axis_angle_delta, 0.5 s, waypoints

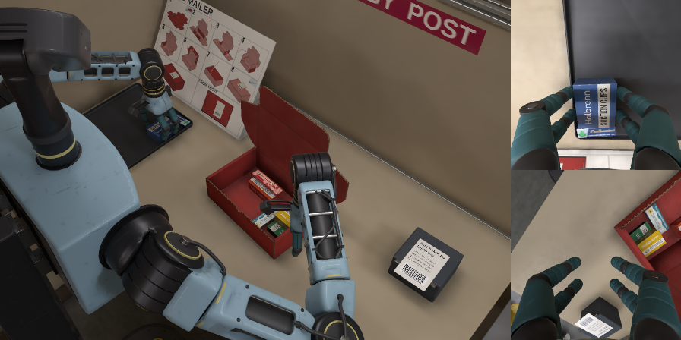R 403 -208 966, 0 0 -100, 65 76 0, 40, tips 18 -28 131, 19 28 131, -19 28 131, -19 -28 131. L 436 395 831, -1 0 -100, -10 100 0, 53, tips 18 34 131, 19 -35 131, -19 -35 131, -19 36 132. Base. Camera -88 -618 1919, 43 49 -76, 75 -66 0

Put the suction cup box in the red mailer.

right position: 0.0 0.0 0.0; rotation: -0.84 -0.55 0.02 0.2; gripper: 3.9; thumb: 0.0 -0.1 0.0; index: 0.0 0.0 0.0; middle: 0.0 0.0 0.0; ring: 0.0 0.0 0.0
left position: 0.0 0.0 0.0; rotation: 0.01 -0.10 -0.99 0.3; gripper: 3.4; thumb: 0.0 -1.5 -0.3; index: 0.0 2.3 -0.5; middle: 0.0 2.3 -0.5; ring: 0.0 -2.3 -0.5
base: 0.0 0.0 0.0
